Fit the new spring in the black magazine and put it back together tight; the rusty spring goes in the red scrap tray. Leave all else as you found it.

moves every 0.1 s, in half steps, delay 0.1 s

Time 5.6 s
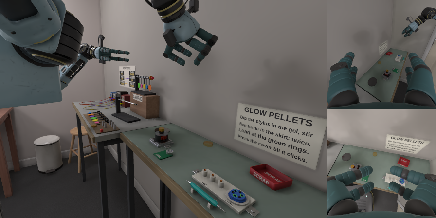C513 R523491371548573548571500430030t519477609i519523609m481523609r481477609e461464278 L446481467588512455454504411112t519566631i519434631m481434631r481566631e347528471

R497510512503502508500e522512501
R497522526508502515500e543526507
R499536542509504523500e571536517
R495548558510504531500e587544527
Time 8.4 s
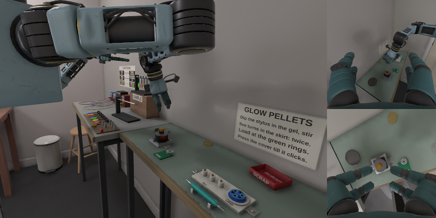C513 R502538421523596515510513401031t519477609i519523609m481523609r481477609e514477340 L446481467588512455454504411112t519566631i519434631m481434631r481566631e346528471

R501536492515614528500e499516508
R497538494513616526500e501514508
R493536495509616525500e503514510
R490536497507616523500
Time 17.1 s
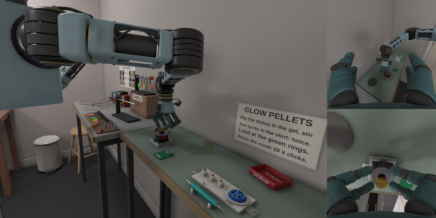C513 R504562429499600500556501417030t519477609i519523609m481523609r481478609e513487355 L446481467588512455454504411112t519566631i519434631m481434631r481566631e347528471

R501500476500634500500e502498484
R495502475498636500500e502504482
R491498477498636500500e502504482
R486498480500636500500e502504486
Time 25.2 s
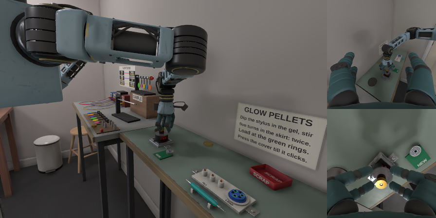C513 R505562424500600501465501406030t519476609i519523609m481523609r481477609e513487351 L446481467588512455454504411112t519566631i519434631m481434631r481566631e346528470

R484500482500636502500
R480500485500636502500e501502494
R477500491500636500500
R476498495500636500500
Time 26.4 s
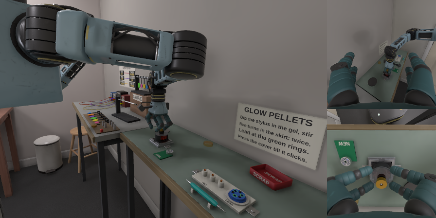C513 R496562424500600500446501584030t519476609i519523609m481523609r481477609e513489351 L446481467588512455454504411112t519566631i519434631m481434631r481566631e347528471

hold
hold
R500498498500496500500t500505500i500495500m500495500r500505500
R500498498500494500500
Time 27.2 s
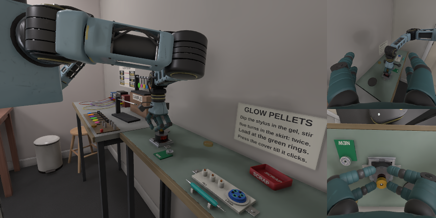C513 R496562423500600500443500583016t519484609i519516609m481517609r481483610e513489350 L446481467588512455454504411112t519566631i519434631m481434631r481566631e347528471

R501500494500478500500r500503497
R503500490500452500500t500499499i500499498r500503497
R509500489500416500500
R514498488500388500500
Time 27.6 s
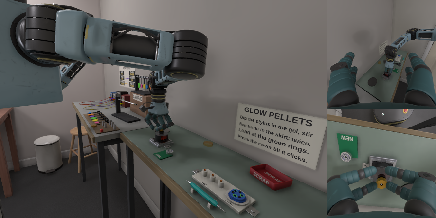C513 R497562423500600500429500570014t519484608i519514607m481516609r481484609e513489350 L446481467588512455454504411112t519566631i519434631m481434631r481566631e347528471

R520498488500372500500
R521498492500366498500
R523500497500366498500t500502500i500498500m500497499r500504499e500492502
R522502503500366498500m500497499r500503499e501488506
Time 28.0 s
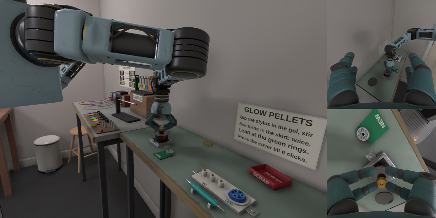C513 R500561421500600501400500499014t519484608i519514607m481515608r481485608e513489347 L445481467588512455454504411112t519566631i519434631m481434631r481566631e347528471

R519502506498364500500i500497499m500496498r500504498
R517502512498364498500t500502499i500497499m500495498r500505498
R514502516500364498500t500502499i500497499m500494498r500506498
R510502517500364500500t500503499i500497499m500493497r500507497
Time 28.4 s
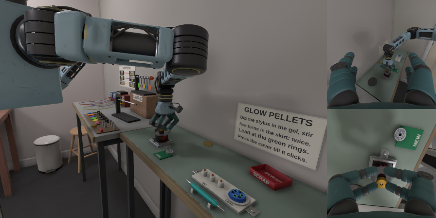C513 R504561423500600500444500417008t519487607i519510606m481515608r481485608e513487349 L445481467588512455454504411112t519566631i519434631m481434631r481566631e347528471

R506502519500364500500t500502499r500508496
R502502520500366498500t500498502i500505503m500499501r500501501e495498526
R497502522500366498500e495496526
R491502521502366498500m500498501e495496526
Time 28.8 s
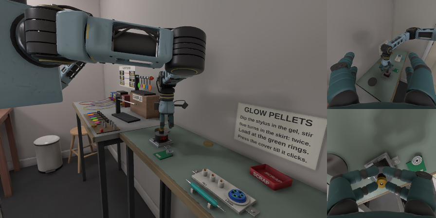C513 R505561427500600500514500401008t519487607i519511607m481515608r481485608e513487352 L445480467588512455454504411112t519566631i519434631m481434631r481566631e347528471

R486504518500364500500m500498501r500502501e495500526
R484504516500364500500e495500522
R480504512500364500500m500498501r500502501e496500520
R477504507502364500500e499496510
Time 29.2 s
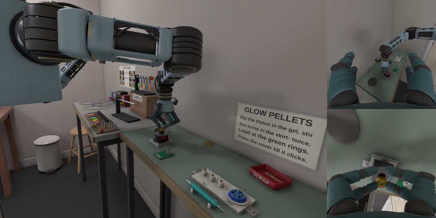C513 R503561430500600499584500445013t519486609i519514609m481515609r481485609e512486357 L445481467588512455454504411112t519566631i519434631m481434631r481566631e346527470

R475504503502364500500m500497501
R476504497502364500500
R477504493500366500500r500503500
R477506487500366500500r500503500
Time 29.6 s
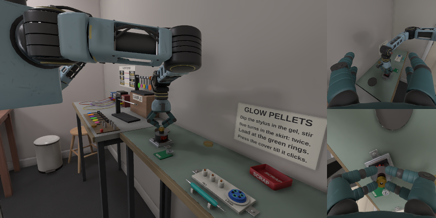C513 R499561431500600500596500527013t519486609i519514609m481515610r481485610e512485358 L445481467588512455454504411112t519566631i519434631m481434631r481566631e347528471

R480506483500364500500m500497500
R484506480500364502500
R488506478500364502500r500504499e504492484
R495506477500372502500m500497499
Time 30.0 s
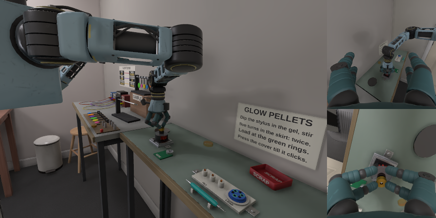C513 R496561428501600500543500590013t519486609i519514609m481515610r481485610e512485357 L445481467588512455454504411112t519566631i519434631m481434631r481566631e347528471

R498506484500412500500
hold
R500506496500488502500m500496499
Rr500505498
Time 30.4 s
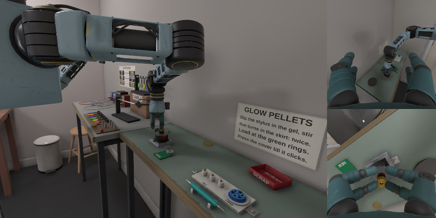C513 R495561426501600501495499600013t519486609i519514609m481515610r481485610e513484354 L445481467588512455454504411112t519566631i519434631m481434631r481566631e347528471

hold
Rm500496498
Rt500494500i500506500m500503498r500499498
R500506498498504500500t500491500i500509500m500507498r500495498
R500504500500510500500m500508499r500493499
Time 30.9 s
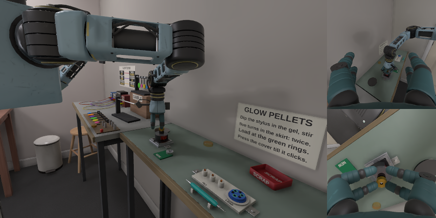C513 R495561426500600500495500600022t519481609i519519609m481517608r481484608e513484354 L445481467588512455454504411112t519566631i519434631m481434631r481566631e347528471

R498502502500526500500m500507500r500492500
R497498506500546500500m500504501r500495501
R499498510500580500500
R502498516500610500500
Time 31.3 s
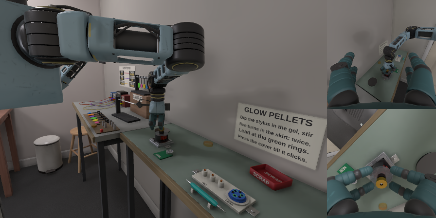C513 R496561427500600500515500599030t519477609i519523609m481523609r481477608e513484355 L446481467588512455454504411112t519566631i519434631m481434631r481566631e347528471

R508500519502628500500
R512500518502634500500
R517500512502636500500e497504512
R519498508500636500500e497500510
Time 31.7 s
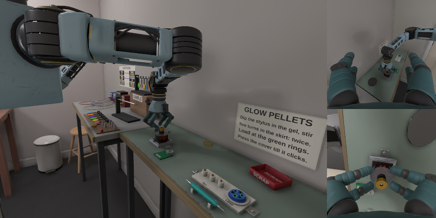C513 R497562430500600500581500559031t519477609i519523609m481523609r481477609e512486357 L446481467588512455454504411112t519566631i519434631m481434631r481566631e347528471

R522498503500634500500e500496500
R522500499500634500500
R523500493502636498500
R521496490500636498500
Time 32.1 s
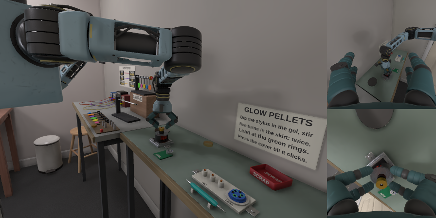C513 R502561431500600500595500468031t519477609i519523609m481523609r481477609e512486357 L446481467588512455454504411112t519566631i519434631m481434631r481566631e347528471

R516498484500636500500
R514498482500636500500
R511500479500636500500
R507500477500634500500
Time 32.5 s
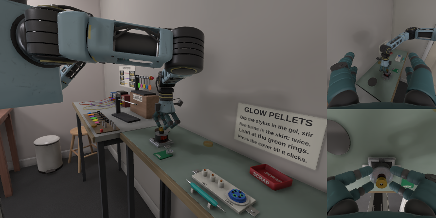C513 R505561428500600500537500407031t519477609i519523609m481523609r481477609e513487354 L446481467588512455454504411112t519566631i519434631m481434631r481566631e347528471

R501500476500634500500e502500480
R495500475500634500500e502498482
R491500477500636500500e502500484
R486500478500636500500e502504486
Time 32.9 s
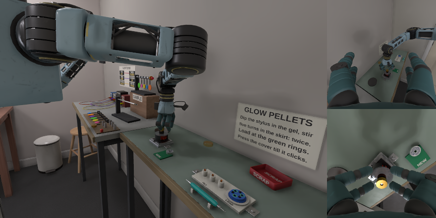C513 R505561424500600501455501411031t519477609i519523609m481523609r481477609e513487350 L446481467588512455454504411112t519566631i519434631m481434631r481566631e346527470

R484498482500636500500e501502490
R480498485500636500500
R477500489500636502500
R477500493500636502500
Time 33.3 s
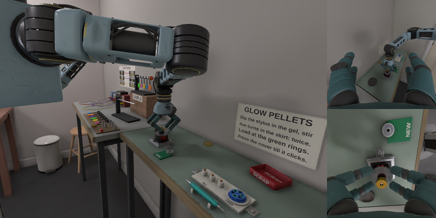C513 R502561421501600501406501465031t519477609i519523609m481523609r481477609e513487348 L446481467588512455454504411112t519566631i519434631m481434631r481566631e347528470

R478498499500636502500
R477498505500634500500e498504514
R479500510500634500500e498504518
R482500512500628500500e498502520
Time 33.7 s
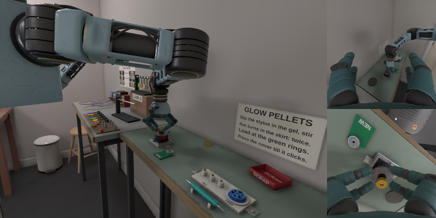C513 R498561422500600500412500547031t519477609i519523609m481523609r481477609e513489348 L446481467588512455454504411112t519566631i519434631m481434631r481566631e347528470

R489500509500588502500e498504514
R494498503500544502500e499502506
R498498500
hold
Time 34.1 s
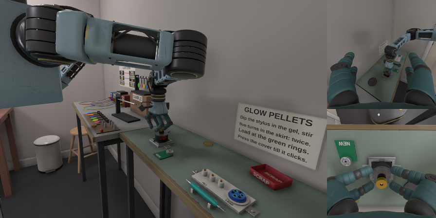C513 R496561423500600500445500584031t519477609i519523609m481523609r481477609e513489351 L446481467588512455454504411112t519566631i519434631m481434631r481566631e347528471

hold
hold
R498500498500496498500t500505500i500495500m500495500r500505500
R498500498500494498500
R498500498i500495500m500495500r500505500
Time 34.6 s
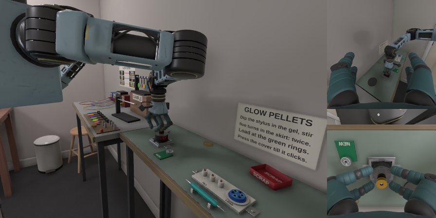C513 R496561423500600500445500583026t519479609i519521609m481521609r481479609e513489351 L446481467588512455454504411112t519566631i519434631m481434631r481566631e347528471

Rt500505500i500495500m500495500r500505500
Ri500495500m500495500r500505500
R498500498500496500500t500501499i500498498m500497498r500503498
R500500496500478500500t500500499i500498498m500497498r500503498
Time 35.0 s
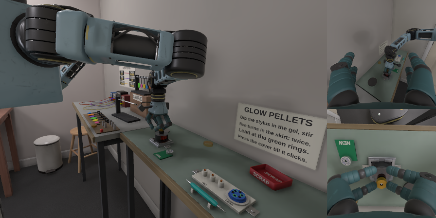C513 R496561423501600500443500582015t519485609i519516609m481517609r481483609e513489351 L446481467588512455454504411112t519566631i519434631m481434631r481566631e347528471

R503500492500452500500m500497497
R509500489500418500500
R514500486500388500500
R518500488500372500500m500498499
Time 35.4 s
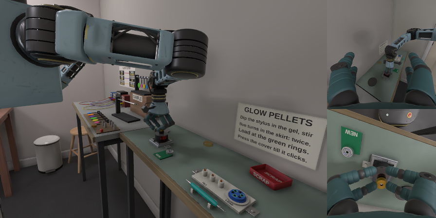C513 R497562422500600500418500558014t519484608i519514607m481516608r481484608e513489350 L446481467588512455454504411112t519566631i519434631m481434631r481566631e347528471

R521500492500366500500
R522500499500366500500e500492500
R522500503498364498500e499492506
R519500508500364498500e501488512
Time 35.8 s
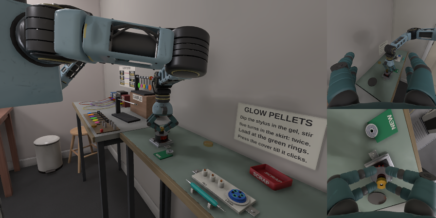C513 R501561421500600500402500478014t519484608i519514607m481516608r481484608e513488347 L446481467588512455454504411112t519566631i519434631m481434631r481566631e347528470

R517500512500364498500
R514498516500364500500
R512498520500364498500
R506500521500366498500
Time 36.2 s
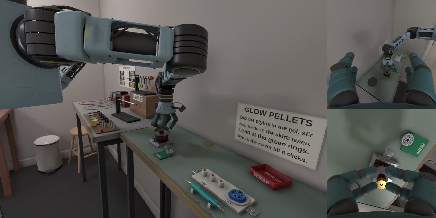C513 R505561424500600500453500412014t519484608i519514607m481516608r481484608e513487350 L446481467588512455454504411112t519566631i519434631m481434631r481566631e347528471

R502500520500366498500
R495500522500364498500
R491500521500364500500e495496526
R486500518500364500500e495494524
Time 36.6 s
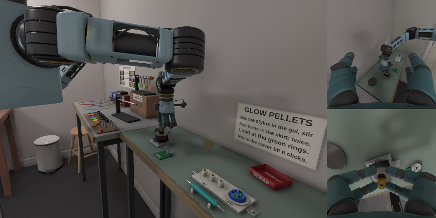C513 R505561428500600500545500411014t519484608i519514607m481516608r481484608e513487355 L446481467588512455454504411112t519566631i519434631m481434631r481566631e347528471

R484500514500366500500e495494522
R480500512500366498500
R477500507500366500500
R475500503500364500500
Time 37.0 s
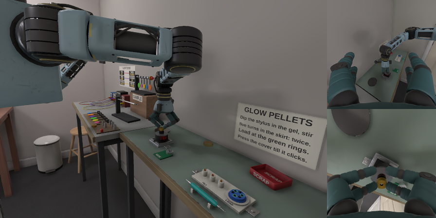C513 R502561431501600500593499464014t519484608i519514607m481516608r481484608e512486357 L445481467588512455454504411112t519566631i519434631m481434631r481566631e346528470

R476500497500364500500
R477500493500364500500
R477500487500366500500
R482500484500366500500e503490492
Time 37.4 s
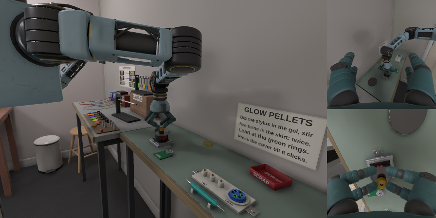C513 R498561430501600500588499547014t519484608i519514607m481516608r481484608e512486358 L446481467588512455454504411112t519566631i519434631m481434631r481566631e346528470

R484500480500366500500
R490500479500364502500
R494500479498372502500
R498500484498412500500
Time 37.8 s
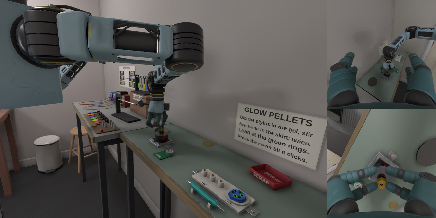C513 R495561427500600501523499597014t519484608i519514607m481516607r481484608e513484356 L445481467588512455454504411112t519566631i519434631m481434631r481566631e347528471

hold
R500500496500488500500
hold
hold
